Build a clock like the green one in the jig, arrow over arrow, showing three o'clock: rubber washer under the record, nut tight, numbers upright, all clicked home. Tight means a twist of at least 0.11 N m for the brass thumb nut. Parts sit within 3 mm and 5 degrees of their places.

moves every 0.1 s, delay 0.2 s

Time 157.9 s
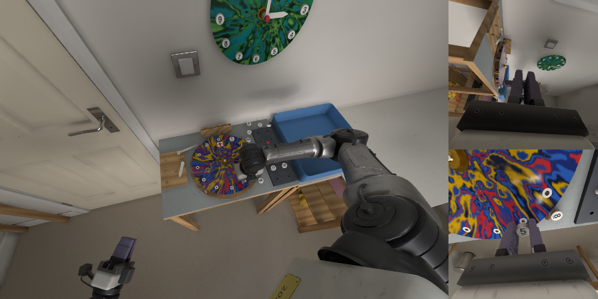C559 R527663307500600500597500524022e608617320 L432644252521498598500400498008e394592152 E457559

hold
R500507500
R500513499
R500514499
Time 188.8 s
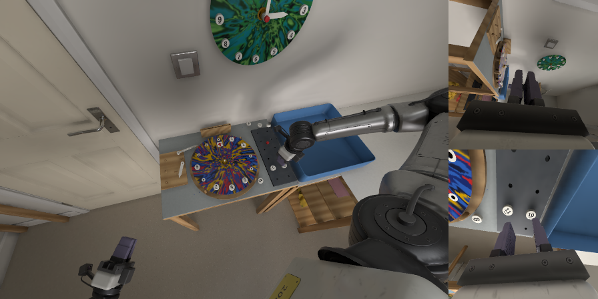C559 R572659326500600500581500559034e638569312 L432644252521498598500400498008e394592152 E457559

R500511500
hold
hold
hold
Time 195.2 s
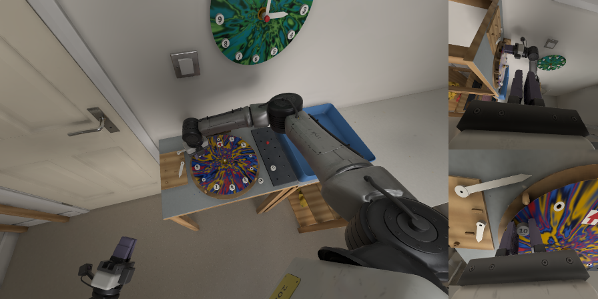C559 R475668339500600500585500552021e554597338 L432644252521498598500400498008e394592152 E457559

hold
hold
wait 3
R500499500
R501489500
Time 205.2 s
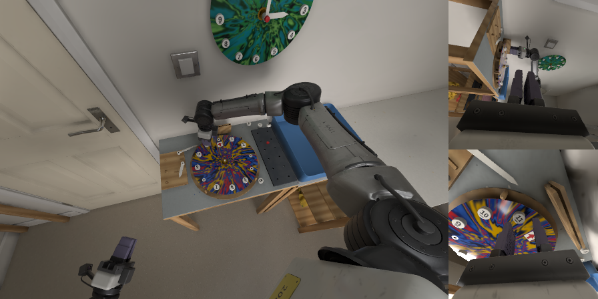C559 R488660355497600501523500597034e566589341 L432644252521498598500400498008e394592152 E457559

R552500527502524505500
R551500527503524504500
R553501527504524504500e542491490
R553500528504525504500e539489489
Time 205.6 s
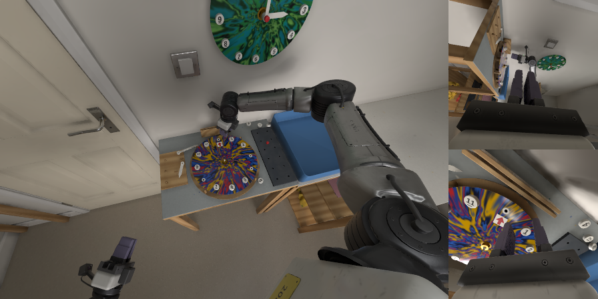C559 R510658366491599506556500583034e588587339 L432644252521498598500400498008e394592152 E457559

R553499528504524503500
R553500528504524502500
R553503527505525502500
R549507526505524502500
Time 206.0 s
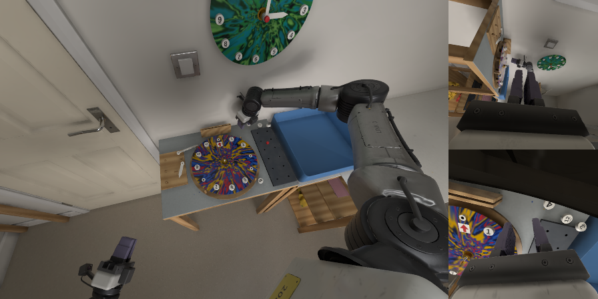C559 R532658378489598515582500558034e604583335 L432644252521498598500400498008e394592152 E457559

R534516518504516501500
R516523509
R504518502
R500507500500500500500
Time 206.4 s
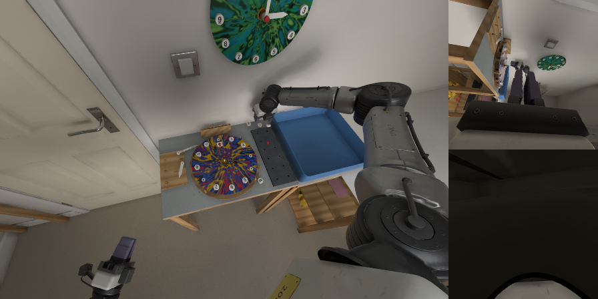C559 R552661388493597524596500529034e613582331 L432644252521498598500400498008e394592152 E457559

hold
hold
R500509500
R500517500501500500500
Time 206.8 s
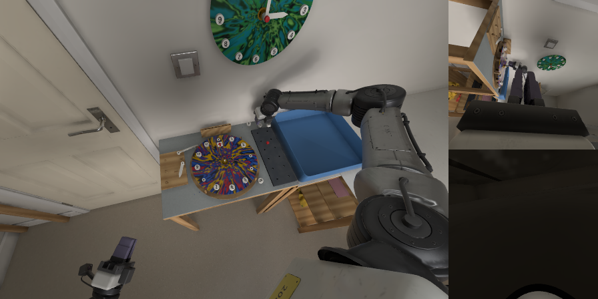C559 R553666389493597525596500528034e612584331 L432644252521498598500400498008e394592152 E457559

R500518500
R500513500
R500506500
R500502500
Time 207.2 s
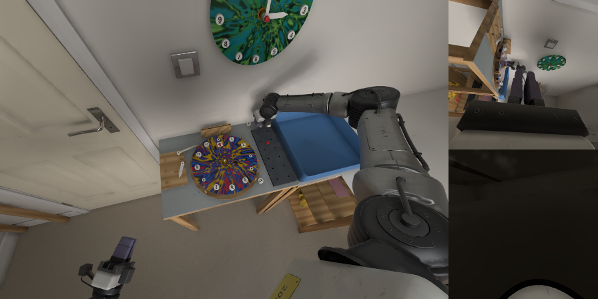C559 R553671389493596525596500528034e610586331 L432644252521498598500400498008e394592152 E457559

hold
hold
R500500500500500500466
hold
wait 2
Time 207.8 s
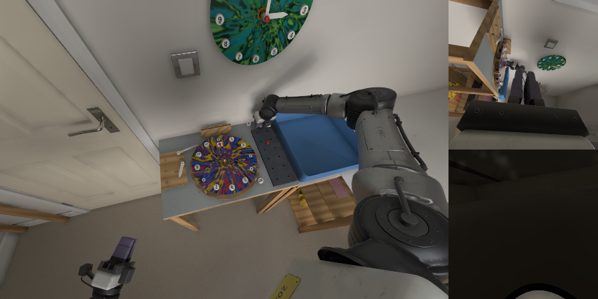C559 R553673389493596525596499528034e610587332 L432644252521498598500400498008e394592152 E457559

hold
hold
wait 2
R498488499
R496476498500502500500
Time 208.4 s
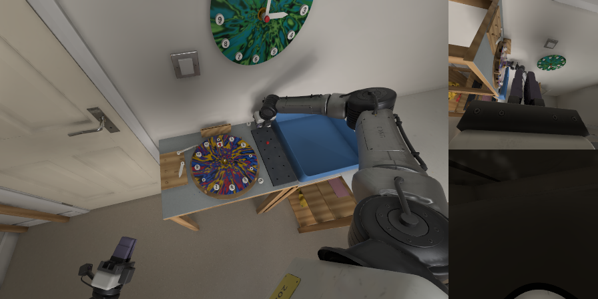C559 R553673389493596525596499528021e610587332 L432644252521498598500400498008e394592152 E457559

R488471494500510500500e501488502
R478474490500520500500
R468483484500528500500
R462493481500533500500
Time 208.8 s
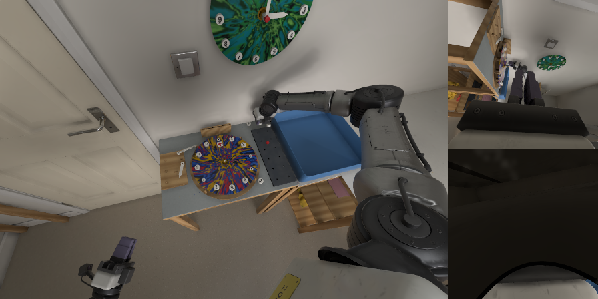C559 R551665388495596526598499522021e611584331 L432644252521498598500400498008e394592152 E457559

R460498479500536500500
R459499479500536501500
R459499478500536501500
R459500478500536500500e459509509
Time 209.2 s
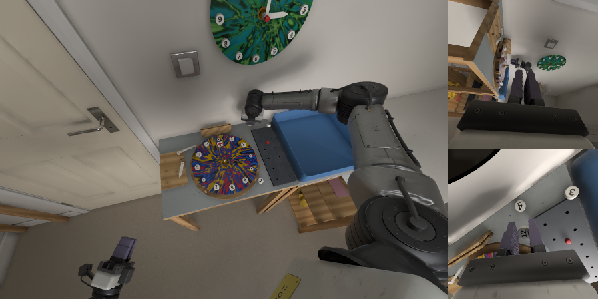C559 R536660380507596526597499476021e601586336 L432644252521498598500400498008e394592152 E457559

R459500478500536500500e458509507
R459499479500536500500e456510505
R459499478500536500500e457511502
R461499478500535500500e460510500
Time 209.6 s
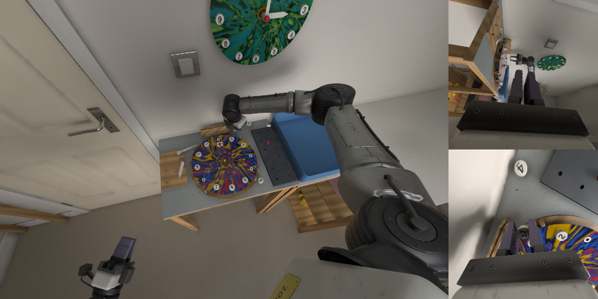C559 R518660371518596519572500431021e584590339 L432644252521498598500400498008e394592152 E457559

R469503483500527501500
R479507489500518501500
R491506494500509500500
R497502498
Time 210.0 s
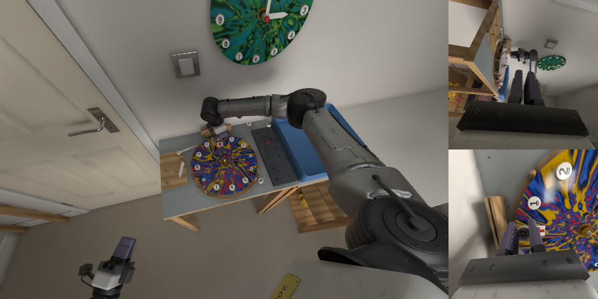C559 R502660363525596508532500405021e568595339 L432644252521498598500400498008e394592152 E457559

hold
hold
hold
R501507500500501500500
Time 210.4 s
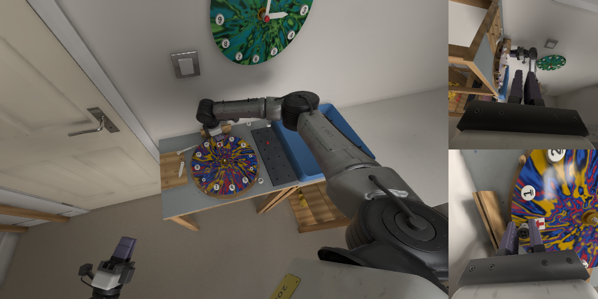C559 R500662361526596506524500403021e565596339 L432644252521498598500400498008e394592152 E457559

R501513500
R501514499
R500511499
R500509500
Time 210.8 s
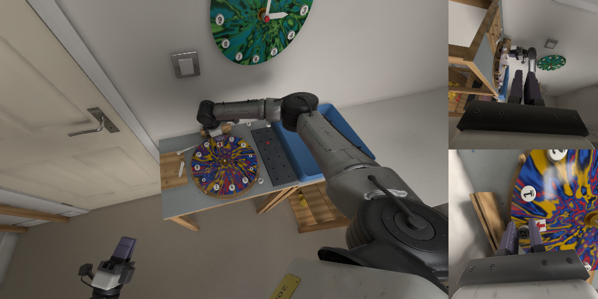C559 R500664361526596506523500403021e565597339 L432644252521498598500400498008e394592152 E457559

R500508500
R501507500
hold
R501503500
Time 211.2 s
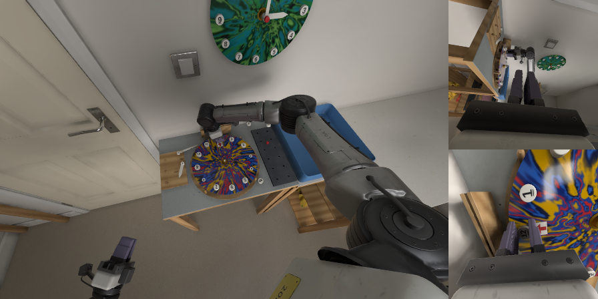C559 R500667361526596506524500403021e564599338 L432644252521498598500400498008e394592152 E457559

R501499500
R500498500
hold
hold
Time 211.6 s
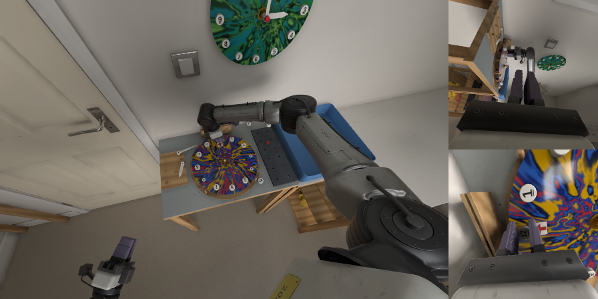C559 R500667361526596506524500403021e564599338 L432644252521498598500400498008e394592152 E457559

R500499500500500500513
hold
hold
hold
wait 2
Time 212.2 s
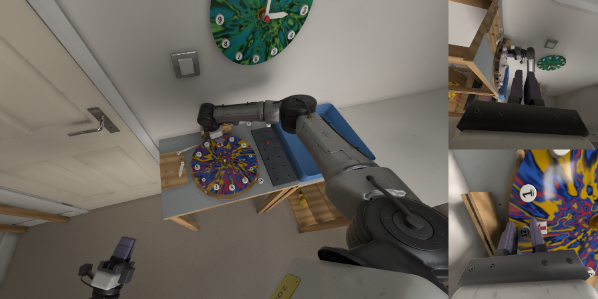C559 R500667361526596506524500403029e564599338 L432644252521498598500400498008e394592152 E457559

R501494501
R502483502
R508477506501493500500
R517481512501482498500e518483505
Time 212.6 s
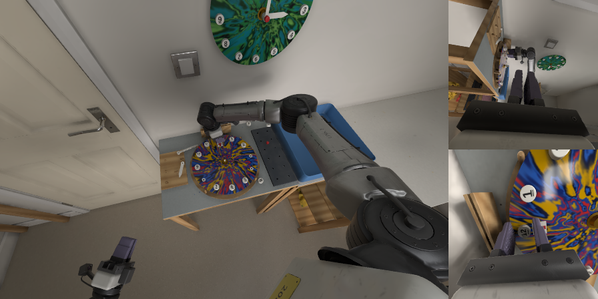C559 R500665361526596506524500403034e565598338 L432644252521498598500400498008e394592152 E457559

R526488517501473497500
R530494521502468497500
R532499523502466496500
R533501523503465496500
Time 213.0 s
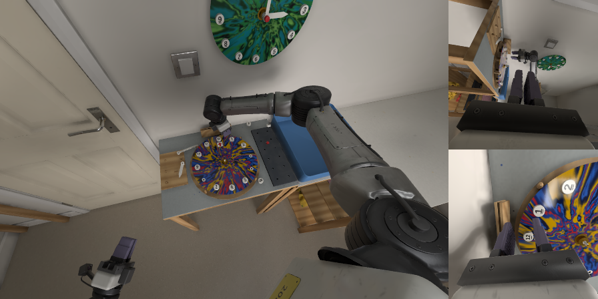C559 R508657367525596515550501414034e572592340 L432644252521498598500400498008e394592152 E457559

R532500523503465497500
R532500523503466498500
R532500523503466498500e535487494
R531499522504465499500
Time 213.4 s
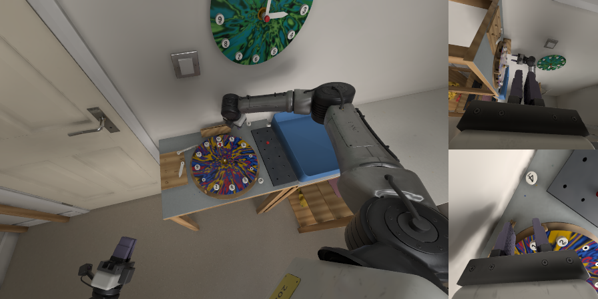C559 R522657377518594530586500450034e586589339 L432644252521498598500400498008e394592152 E457559

R529502521504467499500
R526509518504470500500
R518517513503477500500
R510523507
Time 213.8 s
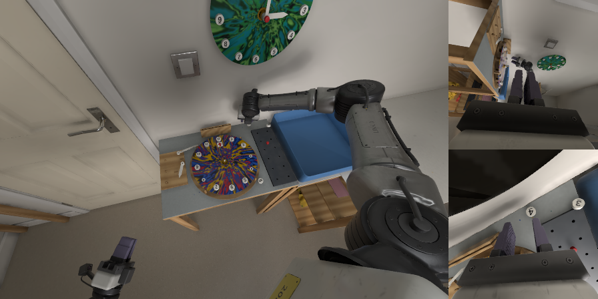C559 R535658386502591540600500496034e601584336 L432644252521498598500400498008e394592152 E457559

R503521502
R500511500500500500500
hold
R500500500
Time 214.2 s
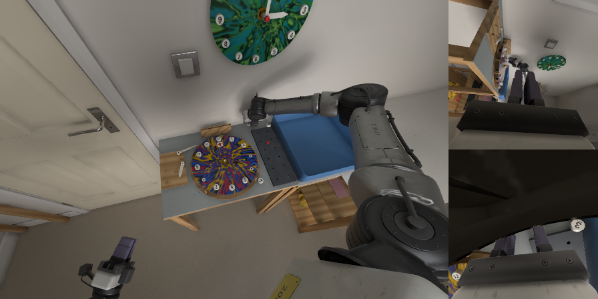C559 R539666388495591542599500511034e604586334 L432644252521498598500400498008e394592152 E457559

hold
R499505500
R500513501501501500500
R500517501
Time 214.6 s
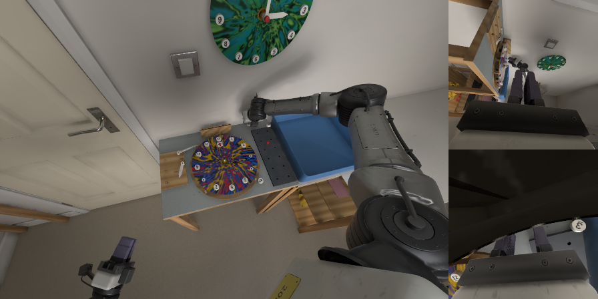C559 R538667389495591542599500511034e604586334 L432644252521498598500400498008e394592152 E457559

R500515500
R500510500
hold
hold
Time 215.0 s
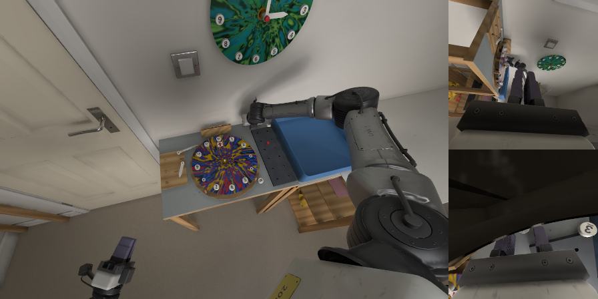C559 R539673389496590543599500510034e602589335 L432644252521498598500400498008e394592152 E457559

hold
R500500500500500500466
hold
hold
hold
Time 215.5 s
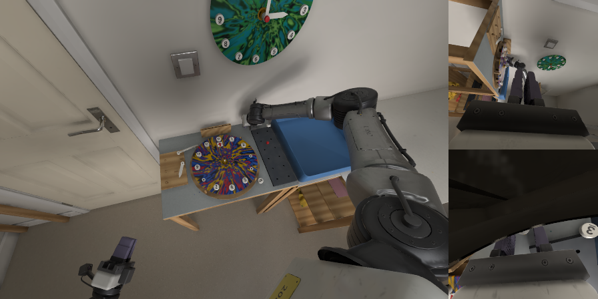C559 R538674389496590543599500510034e602590335 L432644252521498598500400498008e394592152 E457559

hold
hold
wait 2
R502490497500499500500
R506482493500496500500
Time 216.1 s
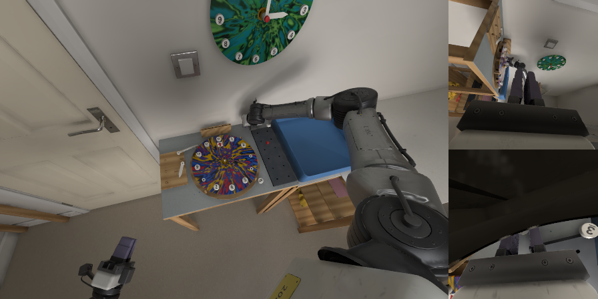C559 R538674389496590543599500510022e602590335 L432644252521498598500400498008e394592152 E457559

R519485484500485500500
R530494473499475500500
R536499466499471500500
R533500467500473500500
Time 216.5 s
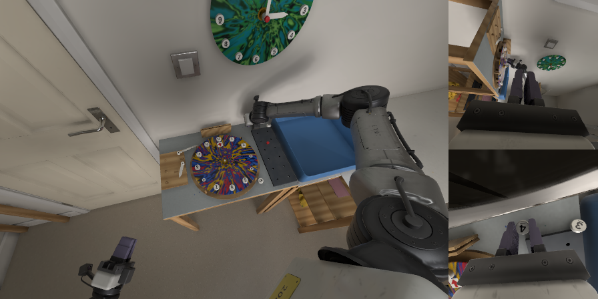C559 R542668386492590542598500520022e608586332 L432644252521498598500400498008e394592152 E457559

R524502475500479500500
R515504484499487500500
R507507493499494500500
R503509498
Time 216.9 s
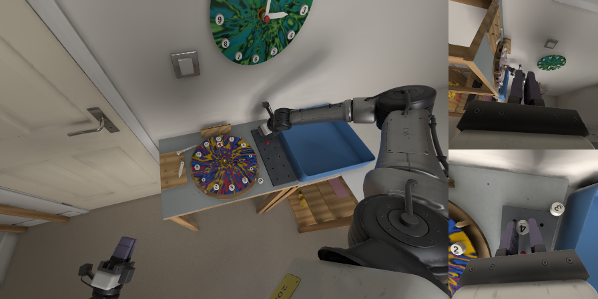C559 R555668373477590536584500555022e624579324 L432644252521498598500400498008e394592152 E457559

hold
hold
hold
R500500500500500500512
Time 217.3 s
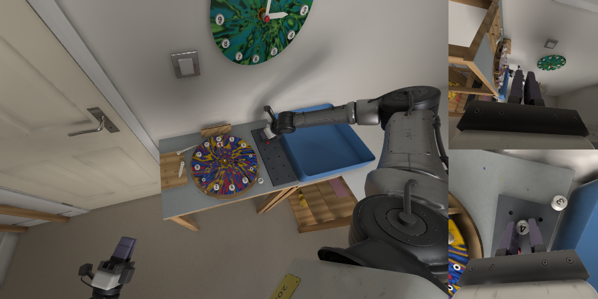C559 R557671371475591534581500559022e625579323 L432644252521498598500400498008e394592152 E457559

hold
hold
hold
hold
hold
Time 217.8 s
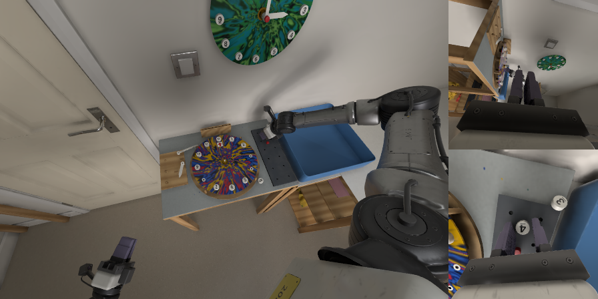C559 R557671371475591534581500559034e625579323 L432644252521498598500400498008e394592152 E457559

R499495501
R499484502
R499481503496505497500
R500488502488513492500
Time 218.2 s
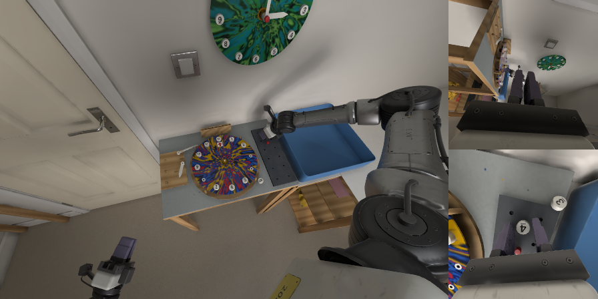C559 R557670371475591534581500559034e625579323 L432644252521498598500400498008e394592152 E457559

R499495500481520490500
R499497500479522490500e477503516
R500498500480520492500
R499498501484516494500
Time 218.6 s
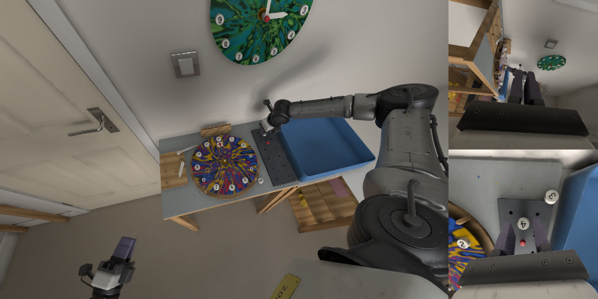C559 R557665371491598519591501541034e623579325 L432644252521498598500400498008e394592152 E457559

R500500499489510497500
hold
R500501500499501500500
hold
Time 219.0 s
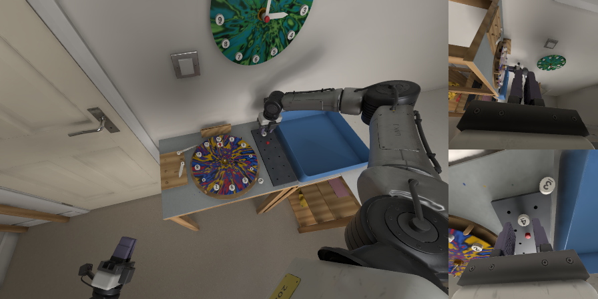C559 R556664371499600500598501522034e616580329 L432644252521498598500400498008e394592152 E457559

hold
hold
R501508499501500500500
R501516499
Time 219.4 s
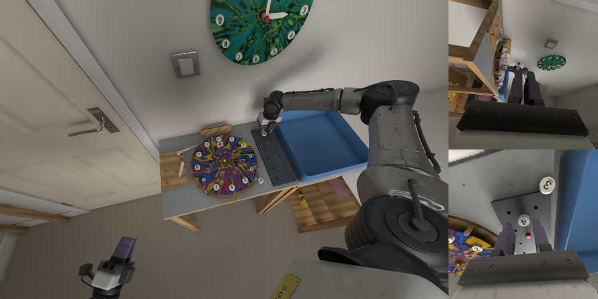C559 R556664371499600500598501521034e616580330 L432644252521498598500400498008e394592152 E457559

R500518499501499500500
R500513500
R501507500
hold
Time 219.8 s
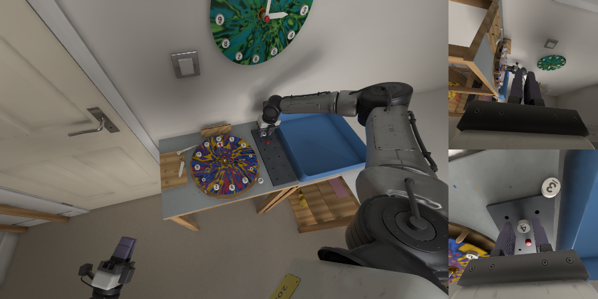C559 R556670371500600501598500522034e614582330 L432644252521498598500400498008e394592152 E457559

hold
R499500500
R499500500500500500466
hold
hold
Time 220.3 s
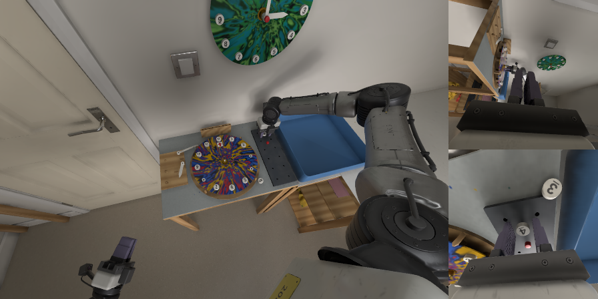C559 R557671371499600501598500522034e614582330 L432644252521498598500400498008e394592152 E457559

hold
hold
hold
hold
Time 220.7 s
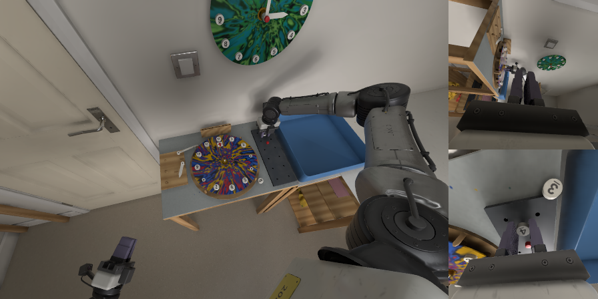C559 R556671371500600501598500522022e614582330 L432644252521498598500400498008e394592152 E457559

hold
R499487497
R498476494500498500500
R496479490500485500500
R494489486500470499500
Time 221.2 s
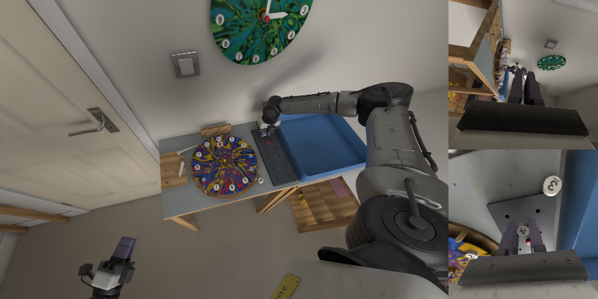C559 R556668370499600501597500522022e615582330 L432644252521498598500400498008e394592152 E457559

R492495482500463499500
R491498479500462500500
R491499478499462500500
R491500478499463500500
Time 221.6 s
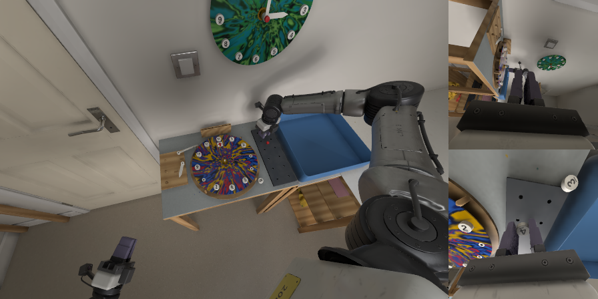C559 R553663364500600501579499561022e617580329 L432644252521498598500400498008e394592152 E457559

R491500478500462500500
R491500478500462500500e499498501
R491500478499462500500e498496502
R490499478499463500500
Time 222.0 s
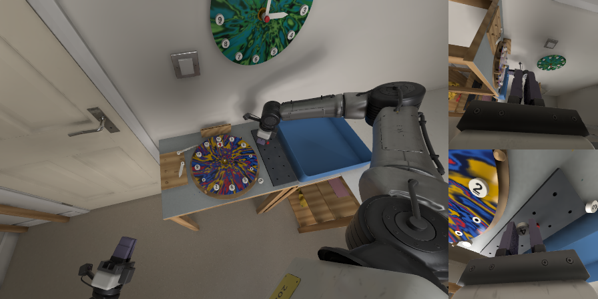C559 R550663354499600501535500594022e618580328 L432644252521498598500400498008e394592152 E457559

R490499478500463500500
R491500477500462500500
R491500478500462500500
R491500478500462500500
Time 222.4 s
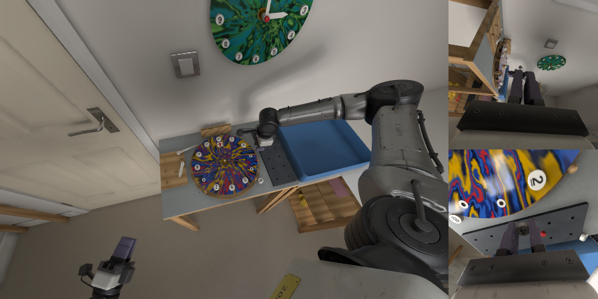C559 R545663345499600500480500598022e617579329 L432644252521498598500400498008e394592152 E457559

R491499478500463500500
R491499478500463500500
R491500478500462499500
R491500478500462499500
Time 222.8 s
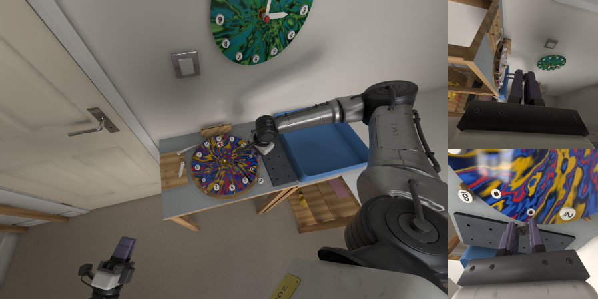C559 R542662336499600500431500573022e616580330 L432644252521498598500400498008e394592152 E457559

R491500478500463500500e490501505
R491500478500464500500e489499506
R492499482500469500500
R494499487500476500500
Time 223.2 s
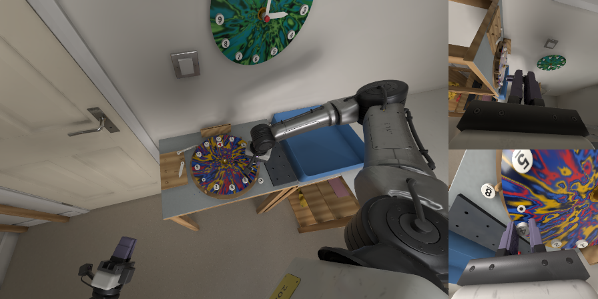C559 R538662326500600500403500526022e612581331 L432644252521498598500400498008e394592152 E457559

R497500493499487500500
hold
R500500500500500500500
hold
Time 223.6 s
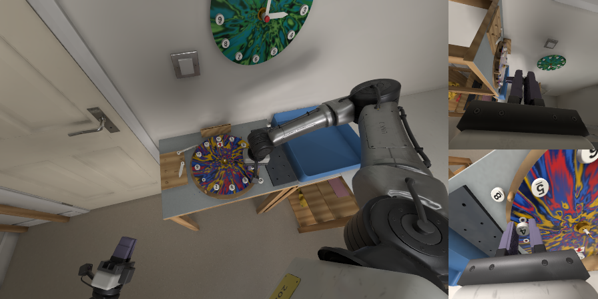C559 R536662321500600500400500497022e609582333 L432644252521498598500400498008e394592152 E457559

hold
hold
R501507500
R501514499
R500514499
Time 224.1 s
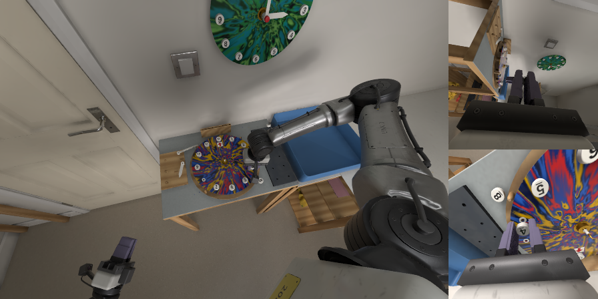C559 R536662321500600500400500497022e609582333 L432644252521498598500400498008e394592152 E457559

R500510500
R500509500
R500508500
R500507500
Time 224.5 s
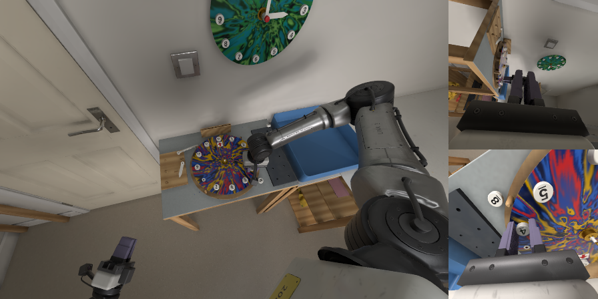C559 R536667321500600500400500497022e608584333 L432644252521498598500400498008e394592152 E457559

R500506500
R500502500
R500499500
R500498500
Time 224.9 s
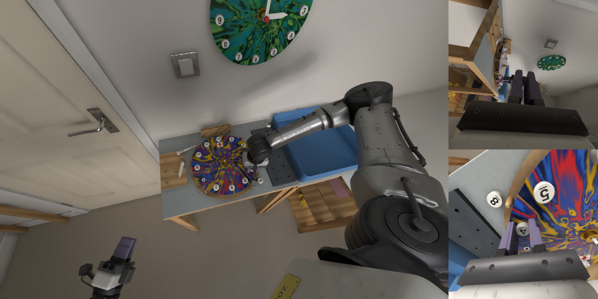C559 R536668321500600500400500497022e607584333 L432645252521498598500400498008e394592152 E457559

hold
hold
hold
R500499500500500501510
hold
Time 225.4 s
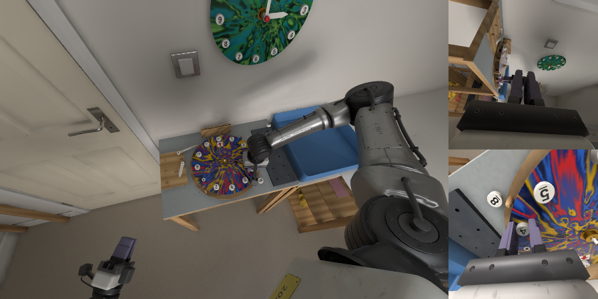C559 R536668321500600500400500497022e608584333 L432644252521498598500400498008e394592152 E457559

hold
hold
hold
hold
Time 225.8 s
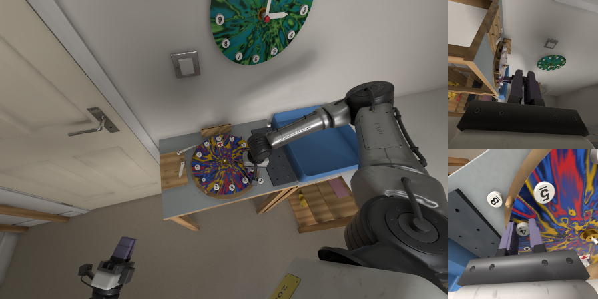C559 R536668321500600500400500497024e608584333 L432644252521498598500400498008e394592152 E457559

R500496500
R500489500
R500488500
R500493500
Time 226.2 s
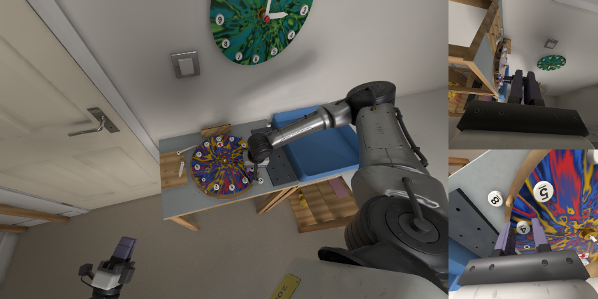C559 R536666321500600500400500497032e608583333 L432644252521498598500400498008e394592152 E457559

hold
hold
hold
R502501506500508500496
R505501512499517501500
